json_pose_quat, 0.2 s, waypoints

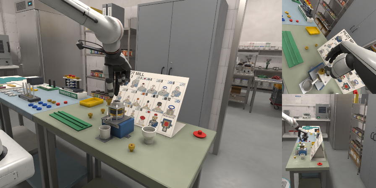R 529 -112 186, 0 0 -100, 86 51 0, 24, tips 22 48 175, 34 93 178, 9 94 178, -14 57 94, -30 56 84. Base. Camera 3 -631 371, 80 55 -25, 57 -82 5
{"arm": {"position": [0.529, -0.112, 0.186], "rotation": [0.002, 0.496, 0.868, 0.000], "gripper": 0.024, "thumb": [0.022, 0.048, 0.175], "index": [0.034, 0.093, 0.178], "middle": [0.009, 0.094, 0.178], "ring": [-0.014, 0.057, 0.094], "little": [-0.030, 0.056, 0.084]}, "base": [0.000, 0.000, 0.000]}

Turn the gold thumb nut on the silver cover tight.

{"arm": {"position": [0.513, -0.129, 0.180], "gripper": 0.031, "thumb": [0.022, 0.040, 0.177], "ring": [-0.014, 0.057, 0.093]}}
